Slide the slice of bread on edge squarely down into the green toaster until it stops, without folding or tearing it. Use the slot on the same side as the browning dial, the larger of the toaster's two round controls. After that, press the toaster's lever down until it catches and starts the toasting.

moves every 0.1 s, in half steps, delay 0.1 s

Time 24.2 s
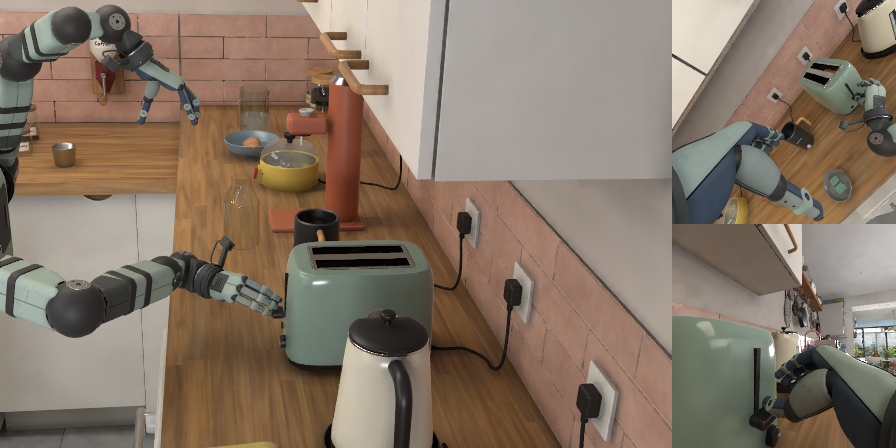C523 R477689613590542491515448416027t512519605i517559606m503559605r489560602e400673570 L424621666500600500401500486081t513510603i518411604m503411605r489410602e346600690

R442470453499476498500t500489500i500511500m500511500r500511500
R441474442501468497500t500490500i500509500m500509500r500509500
R447480446499468498500m500506500
R459486457500472500500
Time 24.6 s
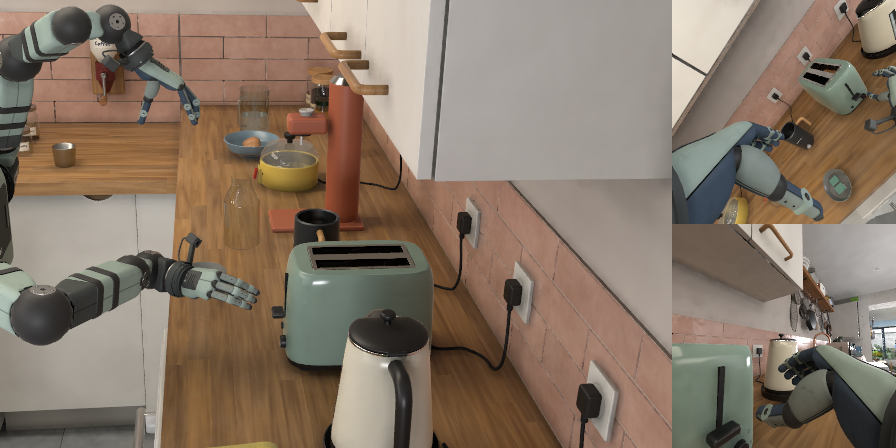C523 R466683604591540505527448419052t512507605i517572606m503572606r489572602e389667554 L424621666500600500401500486081t513510603i518411604m503411605r489410602e346600690

R471490472501480502500
R484496485
hold
hold
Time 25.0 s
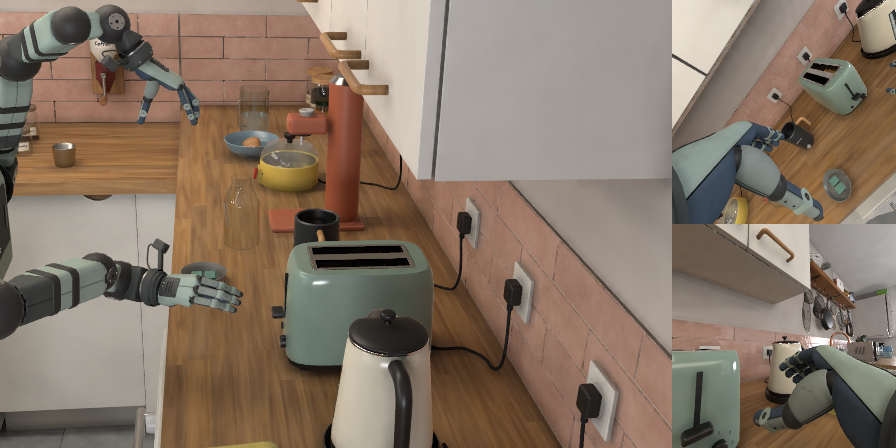C523 R459681597589541519539448424058t512504605i517574606m503574606r489575602e378660544 L424621666500600500401500486081t513510603i518411604m503411605r489410602e346600690

hold
hold
hold
hold
